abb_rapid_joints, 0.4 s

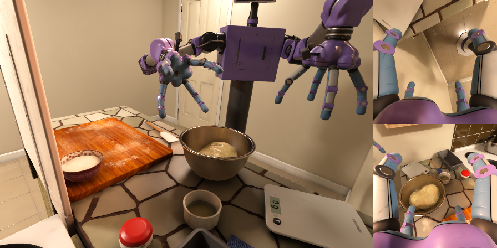R joints 8 68 109 88 -46 145, 695 -422 252, 84 33 -42, -4 -75 -66, 195, tips 0 -110 179, 110 0 179, 0 110 179, -110 0 179. L joints 80 -23 32 56 -148 145, 737 -27 237, 0 0 -100, -45 -89 0, 195, tips 0 110 179, 110 0 179, 0 -110 179, -110 0 179. Camera 1288 -481 384, -92 9 -37, 7 100 5
T_ROB_R: MoveAbsJ [8.1,67.8,109.4,87.7,-46.5,144.8], vmax, fine, tool0;
T_ROB_R: g_MoveTo 195.4;
T_ROB_R: Set_thumb [0.0,-109.7,178.9];
T_ROB_R: Set_index [109.5,0.0,178.9];
T_ROB_R: Set_middle [0.0,109.6,178.9];
T_ROB_R: Set_ring [-109.5,0.0,178.9];
T_ROB_L: MoveAbsJ [80.1,-23.1,32.1,56.1,-148.3,144.9], vmax, fine, tool0;
T_ROB_L: g_MoveTo 195.4;
T_ROB_L: Set_thumb [0.0,109.8,178.8];
T_ROB_L: Set_index [109.9,0.0,178.8];
T_ROB_L: Set_middle [0.0,-109.9,178.8];
T_ROB_L: Set_ring [-109.9,0.0,178.8];

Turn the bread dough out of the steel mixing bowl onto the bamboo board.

T_ROB_R: MoveAbsJ [17.0,57.8,91.6,117.4,-79.0,146.5], vmax, fine, tool0;
T_ROB_R: Set_thumb [0.0,-109.6,178.9];
T_ROB_R: Set_index [109.3,0.0,179.0];
T_ROB_R: Set_middle [0.0,109.3,179.0];
T_ROB_R: Set_ring [-109.3,0.0,179.0];
T_ROB_L: MoveAbsJ [80.1,-23.0,31.9,56.1,-148.2,144.8], vmax, fine, tool0;
